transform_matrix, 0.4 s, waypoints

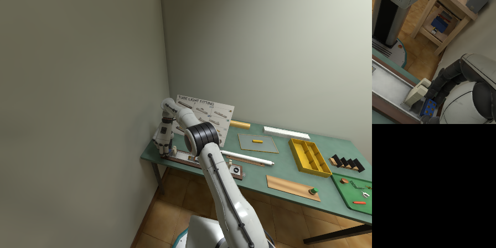R 515 396 49, 0 -1 -100, -100 8 0, 32, tips 22 41 176, 33 94 178, 9 94 178, -14 57 92, -30 56 83. Base. Camera 24 176 751, 73 15 -67, 20 -98 0
matrix: -0.075 -0.997 0.001 0.515 -0.997 0.075 -0.012 0.396 0.012 -0.002 -1.000 0.049; gripper: 0.032; thumb: 0.022 0.041 0.176; index: 0.033 0.094 0.178; middle: 0.009 0.094 0.178; ring: -0.014 0.057 0.092; little: -0.030 0.056 0.083
base: 0.000 0.000 0.000

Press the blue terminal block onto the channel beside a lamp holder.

matrix: -0.075 -0.997 0.001 0.515 -0.997 0.075 -0.012 0.396 0.012 -0.002 -1.000 0.058; gripper: 0.018; thumb: 0.023 0.049 0.175; index: 0.033 0.089 0.177; middle: 0.009 0.089 0.176; ring: -0.014 0.058 0.085; little: -0.029 0.057 0.077
